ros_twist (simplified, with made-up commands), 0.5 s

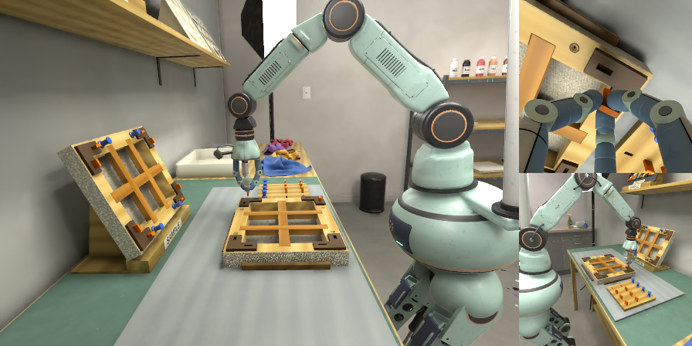R 509 -81 109, -1 0 -100, 0 -100 0, 5, tips 0 -12 147, 9 5 146, -9 5 147. Base. Camera 417 848 398, 5 -97 -26, -100 -5 -4

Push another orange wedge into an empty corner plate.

twist: {linear: {x: 0.024, y: 0.022, z: -0.024}, angular: {x: 0.00, y: 0.00, z: 0.00}}
gripper: {position: 0.000}
thumb: {thumb_x: 0.000, thumb_y: 0.000, thumb_z: 0.000}
index: {index_x: 0.000, index_y: 0.000, index_z: 0.000}
middle: {middle_x: 0.000, middle_y: 0.000, middle_z: 0.000}
cmd_vel: {linear: {x: 0.000, y: 0.000}, angular: {z: 0.000}}
